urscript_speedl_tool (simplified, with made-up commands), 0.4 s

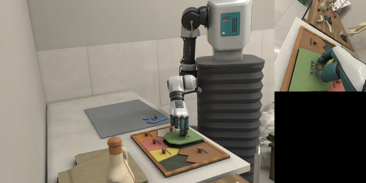R 162 438 939, -6 100 -6, 0 -6 -100, 7, tips 15 36 124, 24 58 125, 6 58 125, -10 41 60, -22 40 54. Base. Camera 483, -2 25 97, 100 8 0

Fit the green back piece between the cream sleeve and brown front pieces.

speedl(in_tool([-0.001, 0.001, 0.023, -0.01, -0.03, -0.02]), a=5)
rq_move(255)
set_thumb([0.000, 0.000, 0.000])
set_index([0.000, 0.000, 0.000])
set_middle([0.000, 0.000, 0.000])
set_ring([0.000, 0.000, 0.000])
set_little([0.000, 0.000, 0.000])
set_base([0.000, 0.000, 0.000])
